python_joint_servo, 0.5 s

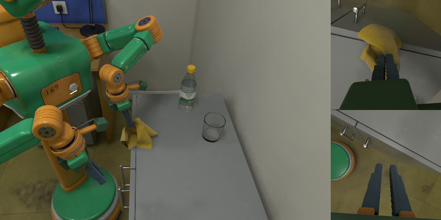R joints 88 35 -62 92 -93 98 -12, 428 -99 159, 20 24 -95, 92 -39 9, 13. L joints 120 32 -113 127 103 -81 -27, 295 129 90, 7 18 -98, -91 42 1, 2. Torso joints 726. Camera 761 -264 738, -45 57 -69, 76 65 5
right.servo_j([1.532, 0.608, -1.085, 1.601, -1.625, 1.719, -0.213])
right.gripper.move(0.013)
left.servo_j([2.099, 0.552, -1.974, 2.216, 1.794, -1.407, -0.465])
left.gripper.move(0.002)
torso.move(0.726)

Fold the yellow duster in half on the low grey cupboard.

right.servo_j([1.530, 0.609, -1.085, 1.602, -1.625, 1.717, -0.213])
left.servo_j([2.068, 0.534, -2.024, 2.237, 1.747, -1.335, -0.382])
left.gripper.move(0.000)
